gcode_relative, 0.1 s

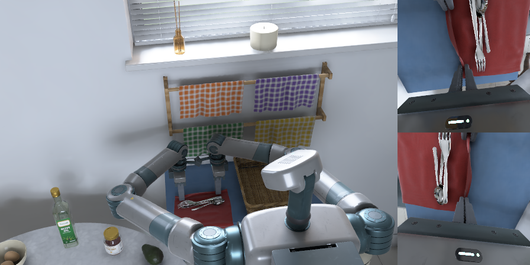R 674 147 13, 0 0 -100, 100 0 0, 2. L 661 310 13, 0 0 -100, -100 1 0, 9. Base. Camera -752 311 1364, 81 -5 -58, -10 -99 -5

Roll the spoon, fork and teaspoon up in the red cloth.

T1 G91 G1 X0.0 Y0.0 Z0.0 A-0.2 B0.0 C0.0 S5.4
T2 G91 G1 X-0.1 Y-0.2 Z0.6 A0.0 B0.0 C0.0 S6.6
